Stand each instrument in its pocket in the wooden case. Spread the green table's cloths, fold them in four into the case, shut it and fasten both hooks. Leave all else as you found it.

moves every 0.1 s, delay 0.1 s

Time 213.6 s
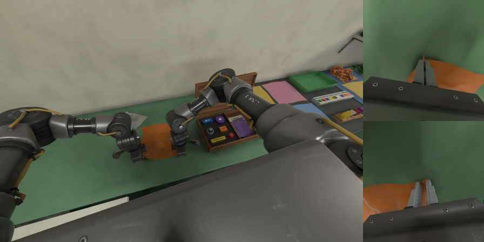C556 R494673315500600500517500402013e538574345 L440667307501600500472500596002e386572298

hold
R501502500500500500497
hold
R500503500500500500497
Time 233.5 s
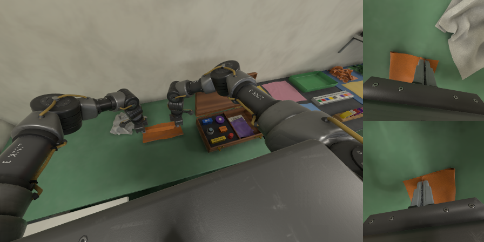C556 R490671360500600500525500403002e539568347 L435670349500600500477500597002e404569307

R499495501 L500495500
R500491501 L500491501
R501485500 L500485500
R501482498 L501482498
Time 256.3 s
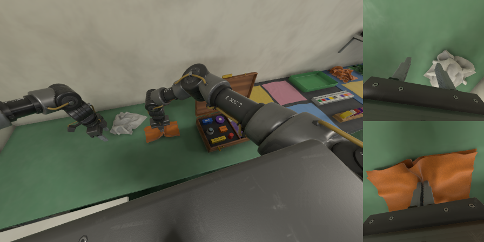C556 R464672352500600500597500525003e511565338 L390649332500600500472500596058e363552285

hold
R500498500
R501494500
R500487500
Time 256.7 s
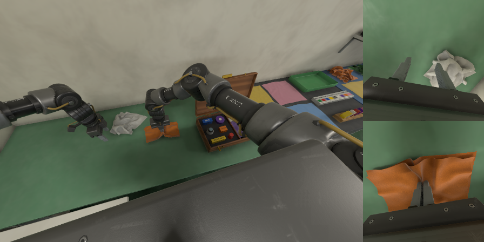C556 R464672352500600500597500525003e512565338 L390649332500600500472500596058e363552285

R500481499
R500475499
R501472499499500500500
R501469499
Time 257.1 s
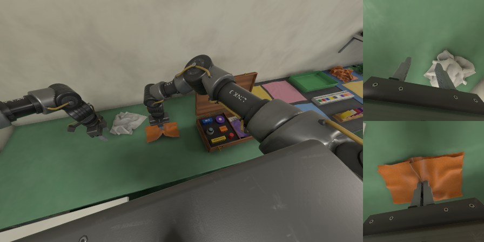C556 R464663352500600500597500525003e513559340 L390649332500600500472500596058e363552285

R502470499
R502470497
R505470496
R507470495
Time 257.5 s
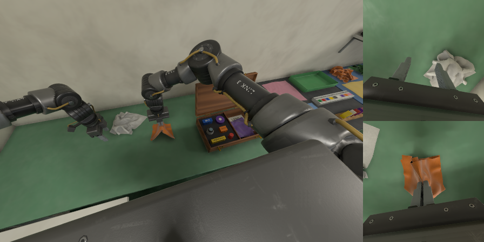C556 R465650351500600500597501525003e517550343 L390649332500600500472500596058e363552285

R509472494
R511473493500499500500
R512474491e512476503
R512474491e511477502
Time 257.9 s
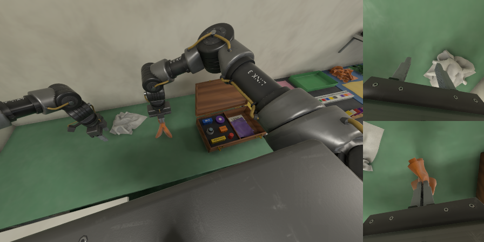C556 R469638348499600500597501525003e523541345 L390649332500600500472500596058e363552285

R513474491
R513474491499499499500
R516476490
R528482488
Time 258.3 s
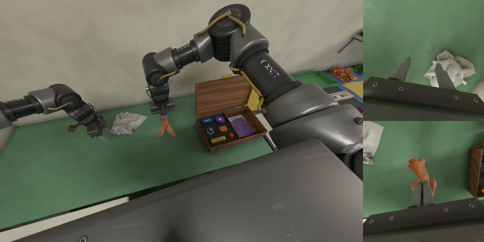C556 R474627344500600500597500526003e528532346 L390649332500600500472500596058e363553285

R543489486500499500500
R550492486
R552493486
R551493488499499500500e547491502
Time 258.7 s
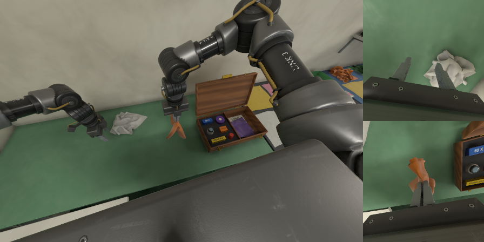C556 R492622339500600500596500527003e543527349 L390649332500600500472500596058e363553285

R551494491e548491499
R551496498e550495497
R552498505e553498495
R553500510
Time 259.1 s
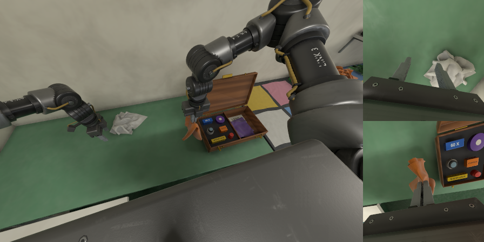C556 R514620336500600500596500528003e564523349 L390649332501600500472500596058e364552285

R552500512
R551500512
R551500511
R551500511e551502478
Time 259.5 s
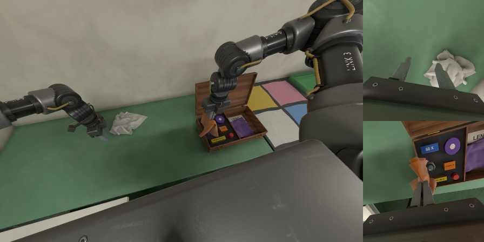C556 R535620341499600499596501528003e588525344 L390649332500600500472500596058e363552285

R552500512
R551500513
R552500513
R551500514
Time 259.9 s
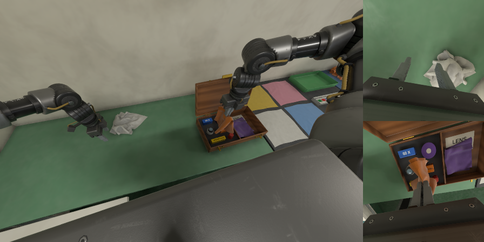C556 R557620346499600499596501528003e609527333 L390649332500600500472500596058e363552285

R550500515
R550500516e529507474
R550501516e524505476
R549500516
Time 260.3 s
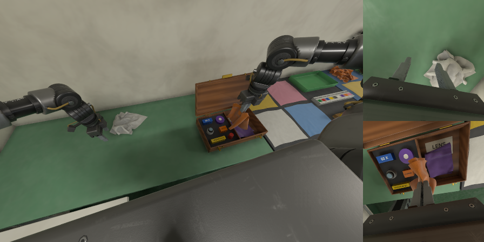C556 R579620352499600499596501528003e624531321 L390649332500600500472500596058e363552285

R550500516
R551500517
R550501517
R550501517
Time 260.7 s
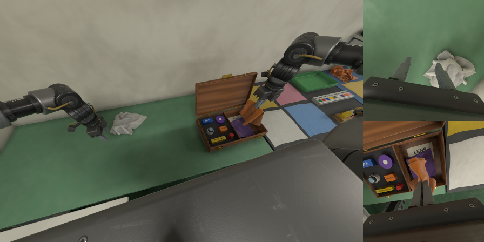C556 R600620359499600499596501528003e632534312 L390649332500600500472500596058e363552285

R550503516
R549507516e501502499
R547512516e498501503
R539517514e497504505
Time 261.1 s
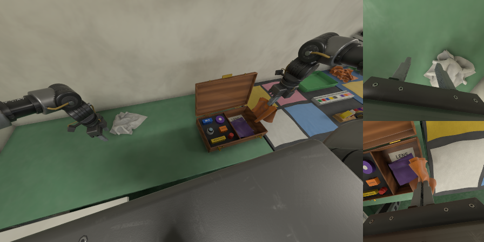C556 R621623365499600499596501528003e635537309 L390649332500600500472500596058e363552285

R530519510e496508507
R516512506e498507504
R506504503
hold
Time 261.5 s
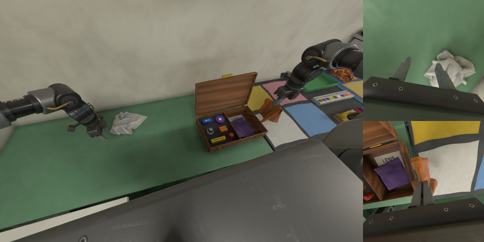C556 R632629369499600499596501528003e633539312 L390649332500600500472500596058e363552284

R499499500
hold
hold
hold
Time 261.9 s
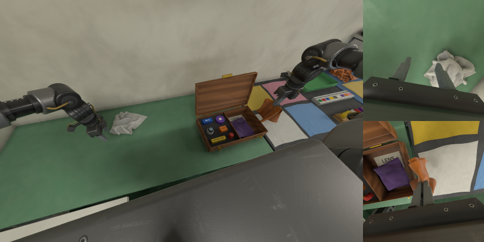C556 R632629369500600499596500528003e633539312 L390649332500600500472500596058e363552285

R499500500
R498500500
R499500500
hold
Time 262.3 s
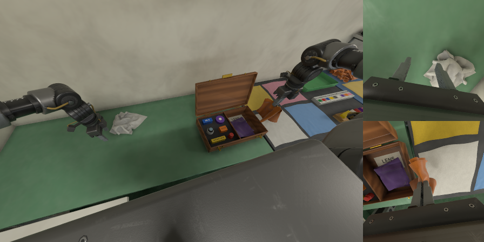C556 R632629369500600499596500528003e633539312 L390649332500600500472500596058e363552285

hold
hold
hold
R499507499
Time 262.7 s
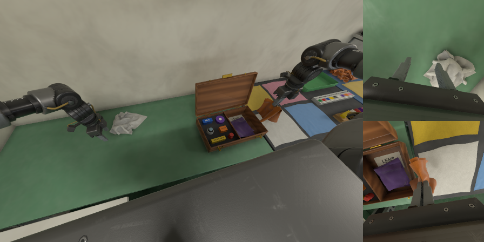C556 R632629369500600499596500528003e633539312 L390649332500600500472500596058e363552285

R498513499
R498511500
hold
hold
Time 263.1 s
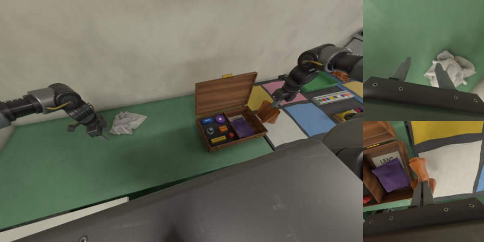C556 R631633369500600499596500528003e633540313 L390649332500600500472500596058e363552285

hold
hold
hold
hold
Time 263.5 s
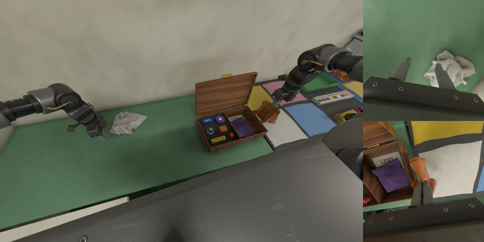C556 R631633369500600499596500528003e633540313 L390649332500600500472500596058e363552285

R501499499
hold
hold
hold
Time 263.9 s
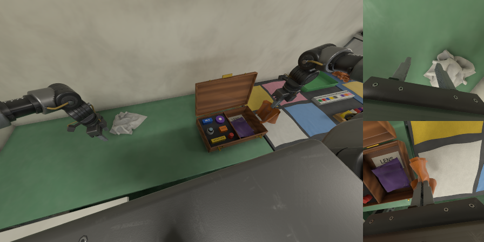C556 R631632369500600499596500528003e633540312 L390649332500600500472500596058e363552285

hold
hold
R500500500
hold
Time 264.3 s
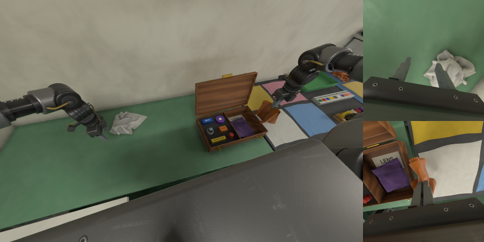C556 R631632369500600499596500528003e633540312 L390649332500600500472500596058e363552285

hold
hold
R504500501
R508500503501500500500
R511501504
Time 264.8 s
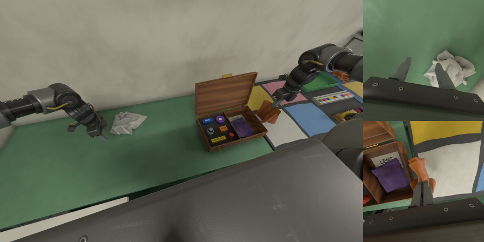C556 R633633369500600499596500528003e633540313 L390649332500600500472500596058e363552285

R512503503e499506502
R509505502e497508503
R505507501
R500507501
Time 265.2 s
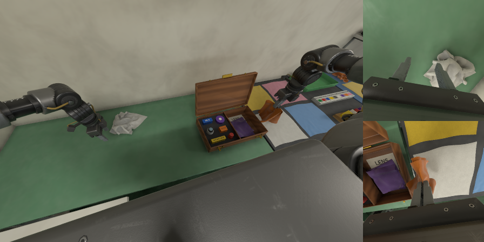C556 R637634370500600500596500528003e632542313 L390649332500600500472500596058e363552285

R496506499
R496503498
hold
hold
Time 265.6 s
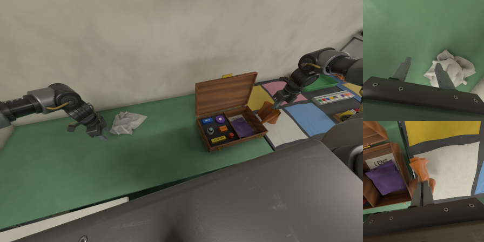C556 R636636370500600500596500528003e632543314 L390649332500600500472500596058e363552285

hold
hold
hold
hold
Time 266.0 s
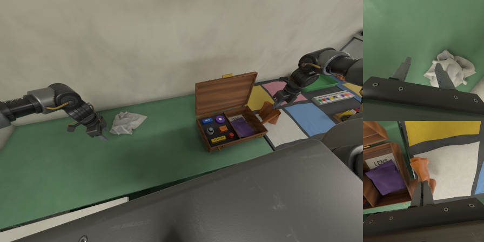C556 R636636370500600500596500528003e632543313 L390649332500600500472500596058e363552285

hold
hold
hold
hold
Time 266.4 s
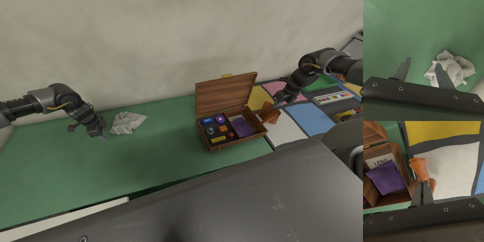C556 R636636370500600500596500528003e632543313 L390649332500600500472500596058e363552285

hold
hold
R500500500
hold
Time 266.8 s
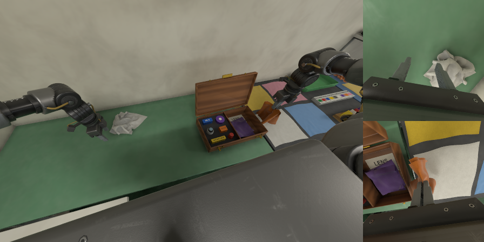C556 R636636370500600500596500528003e632543313 L390649332500600500472500596058e363552285

hold
hold
hold
R497499499e498495501
R493499498e500497499
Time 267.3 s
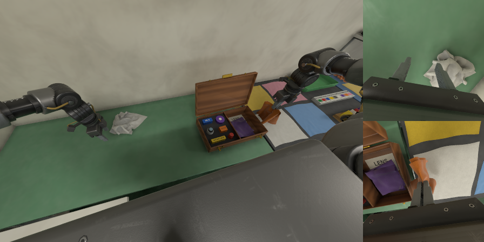C556 R636636370500600500596500528003e632543313 L390649332500600500472500596058e363552285

R489499497e503498497
R486500495
R481498495
R479499493
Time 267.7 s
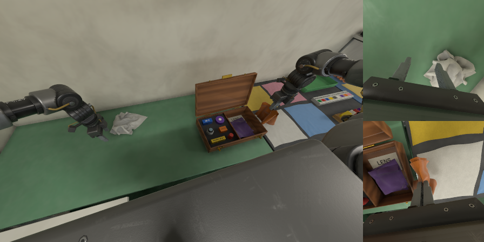C556 R631637369500600500596500528003e633543313 L390650332500600500472500596058e363553285

R478498493
R478499493
R478502493
R479505494
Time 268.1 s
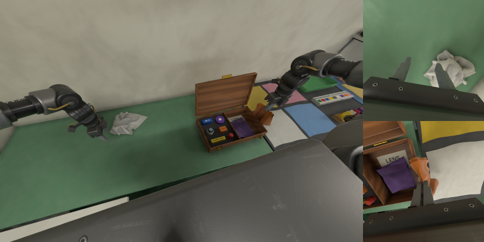C556 R622637366500600500596500528003e634543311 L390650332500600500472500596058e363553285

R479508494
R480510494
R480511494
R481512494
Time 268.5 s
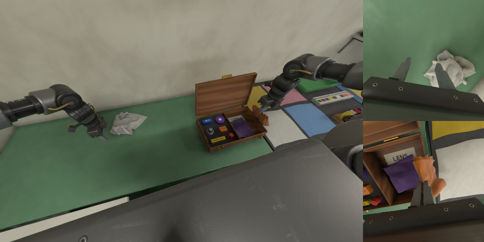C556 R614640364500600500596500528003e633544312 L390650332500600500472500596058e363553285

R482513494
R483515495
R485516496
R485516495
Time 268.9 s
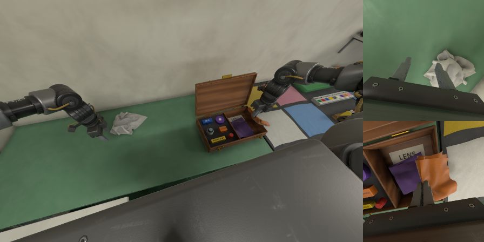C556 R606646361500600500596500528003e631546315 L390650332500600500472500596058e363553285

R484516495
R484515495
R484516495
R484516495
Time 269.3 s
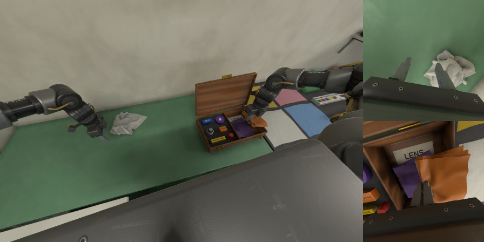C556 R599653359500600500596500528003e629549318 L390650332500600500472500596058e363553285

R485516496
R484515495
R484515495
R484514495500500500500
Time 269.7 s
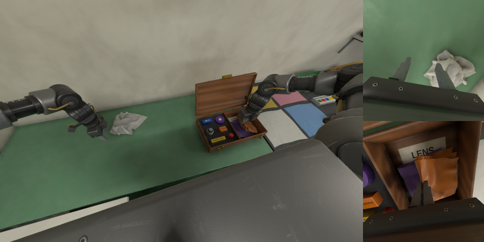C556 R593660357500600500596500528003e625552322 L390650332500600500472500596058e363553285

R485512495
R487510497
R490508497
R493505498
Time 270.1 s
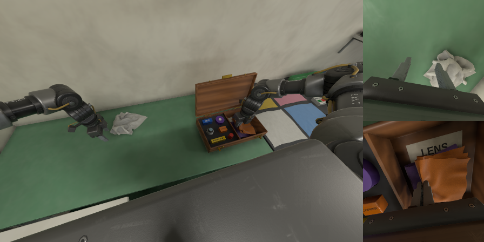C556 R586665356500600500596500528003e621555325 L390650332500600500472500596058e363553285

R496503498
hold
R500500500
hold
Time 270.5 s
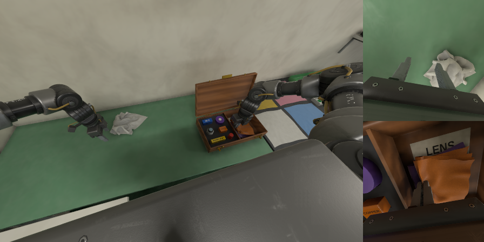C556 R584667355500600500596500528003e620556326 L390650332500600500472500596058e363553285

R500499500500500500517
R500500500
R500500500
R500498500
R500494500
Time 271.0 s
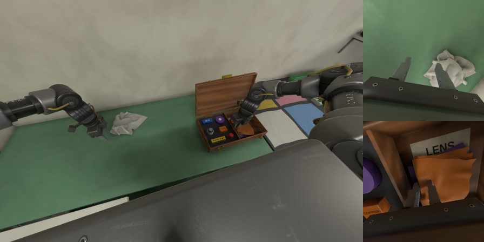C556 R584667355500600500596500528020e620556326 L390650332500600500472500596058e363553285

R500487500
R500480500
R500471500
R501466499
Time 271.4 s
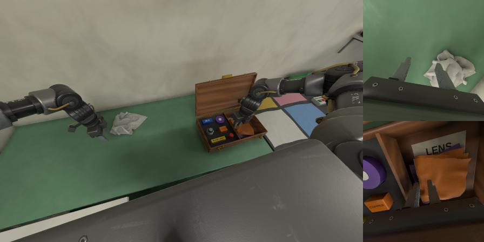C556 R584662355500600500596500528020e622554325 L390650332500600500472500596058e363553285

R500465500
R500468500
R500476500
R500485500
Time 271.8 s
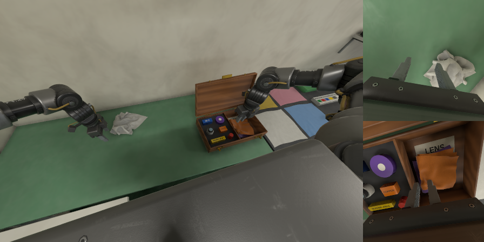C556 R585647355500600500596500528020e625548322 L390650332500600500472500596058e363553285

R500493499
hold
R500500500
hold
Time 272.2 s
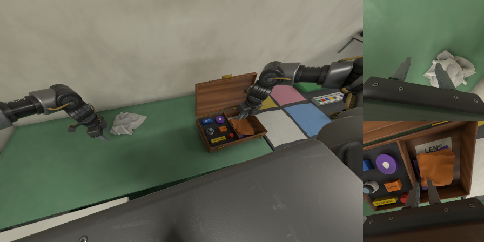C556 R585643355500600500596500528020e626546321 L390650332500600500472500596058e363553285

R499500500500501500500 L501500500500500500460
R496499498500503500500 L503500503501501501460
R493498497500505500500 L506501507502502501460
R488498495500507500500 L510501512503503500468
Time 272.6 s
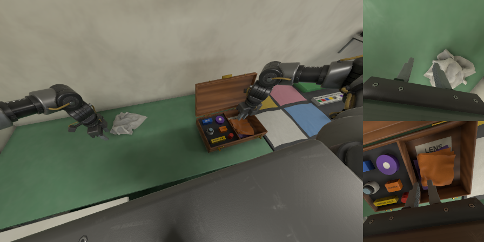C556 R584643355500600500597500526020e626546321 L391650333500600501473499596039e364553285

R484498494500510500500 L514501516504504500500
R480498492500513500500 L517502520505505501500
R478498490500515500500e490497511 L519502523506505501500
R477498490500515500500 L521502524506505501500
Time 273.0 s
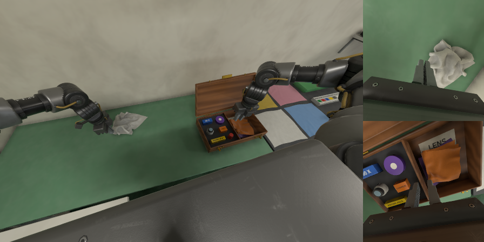C556 R578642353500600500599500512020e624546324 L396650339499600506478494597003e368554289

R476497490500515500500 L521501525507506501500
R475497490500515500500 L521502524507506501500
R476497490500516500500 L521502524507506500500
R476497489499516501500 L521502524507505500500
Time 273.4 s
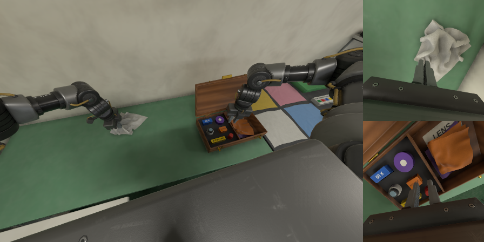C556 R567642348500600500599500490020e618546329 L405652349499599515487485598003e374556294

R476497490499516501500 L520502524507505501500
R476497490500516500500 L522501525507506501500
R476498489500515500500 L521501524506506501500e519502512
R477499489500515500500 L521501524506506501500e519501511
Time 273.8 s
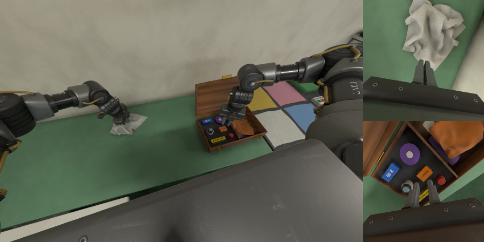C556 R557641344500600500594500467020e612547334 L414653360500597525495475597003e381558299

R478500488500515500500 L520502524507505501500e518503510
R478501487500516500500 L521504524507505500500
R478502487500516500500 L520506523506505500500
R478502488500516500500e478501512 L516512521504503501500
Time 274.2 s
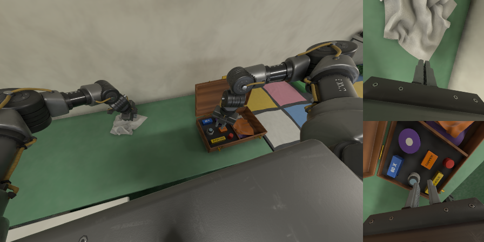C556 R548641339500600500584500446020e603548339 L423654370501594534503466594003e389560303

R478502488500516500500e475501512 L513518519502502501500
R478502488499515500500e476502511 L510522517
R478502487499515500500e472498511 L508525514
R478501487500516500500e470492512 L506523511
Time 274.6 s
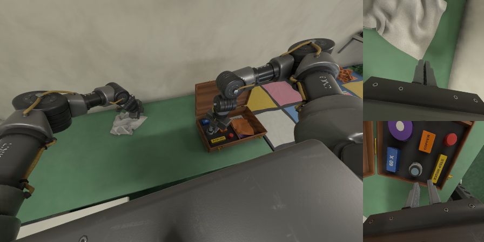C556 R538641334500600500570500428020e593548344 L429661378502593536507464593003e400566306

R479501488500515500500e472495510 L503521506501500500500
R481501489500513500500e477500508 L501516502
R484501490500512500500e480502506 L500511500
R487501492500509500500e482502504 L500509500
